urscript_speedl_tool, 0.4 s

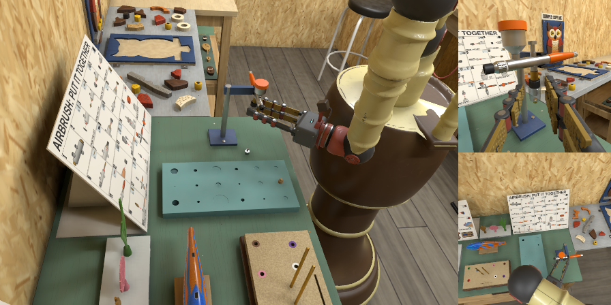R 135 590 810, -88 1 47, 47 1 88, 34. Base. Camera 713, 7 68 73, 100 -10 0

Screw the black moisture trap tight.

speedl(in_tool([-0.004, -0.002, 0.001, -0.35, 0.00, 0.00]), a=5)
rq_move(189)
set_base([0.000, 0.000, 0.000])
